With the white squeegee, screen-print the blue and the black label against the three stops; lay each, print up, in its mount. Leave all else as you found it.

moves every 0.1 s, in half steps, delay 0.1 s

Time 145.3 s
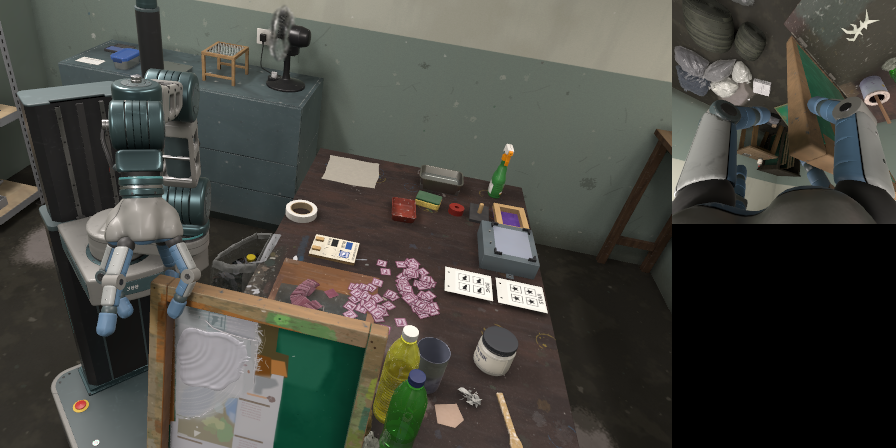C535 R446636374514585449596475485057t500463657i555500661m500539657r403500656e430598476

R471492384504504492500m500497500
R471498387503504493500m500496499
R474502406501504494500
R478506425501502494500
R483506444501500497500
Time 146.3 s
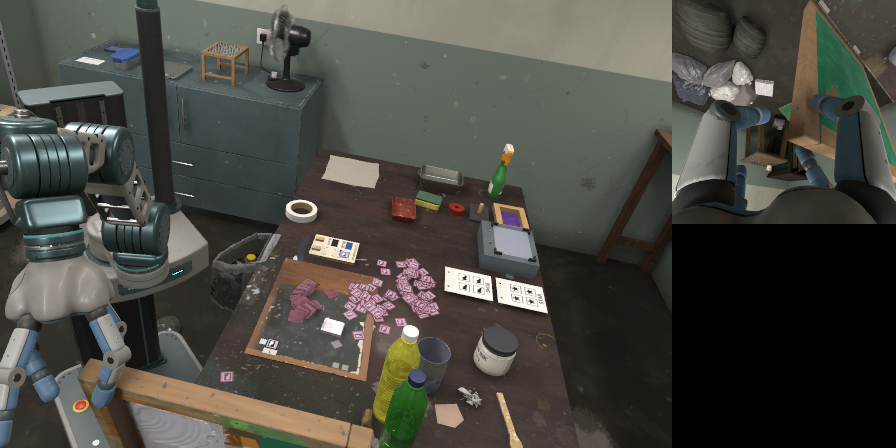C535 R437631337516587454593470477054t500463657i560500661m500536657r403500656e412604427

R511468563i486500499m500502500
R517480574
R513488561t500499501
R508494540m500501501
R502498518
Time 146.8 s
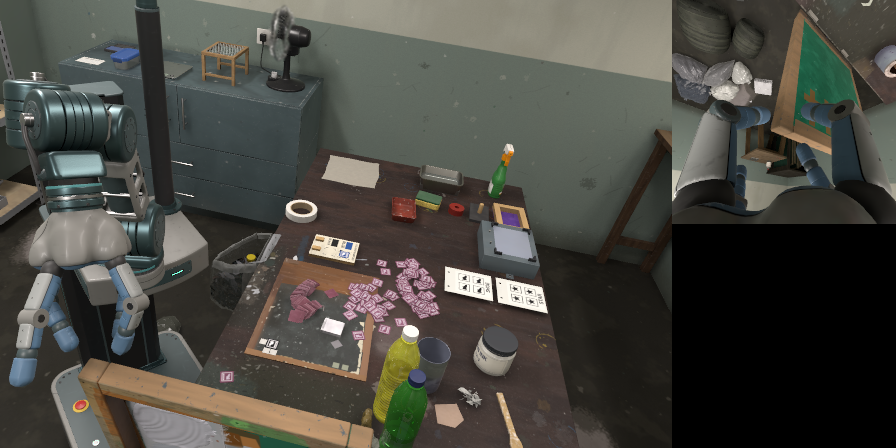C535 R439624351517586453592470477057t500462657i544500660m500538657r403500656e412599439

R502500506
R501502502
hold
hold
hold
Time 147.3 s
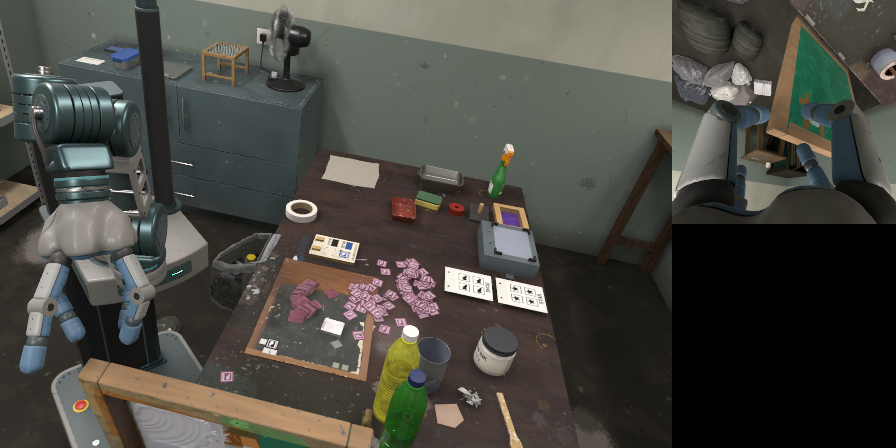C535 R440623354517587453592470477059t500462658i544500660m500539658r403500656e413599442

R506514520501494502500t500512500i567500489m500488500r473500482
R518530544501486504500i580500478
R531548573503476508500t500504499m500495499r479500485
R536560592504470512500t500511496i527500484m500484494r496500497
R535568597504468512500t500505498i510500492m500494498r498500498
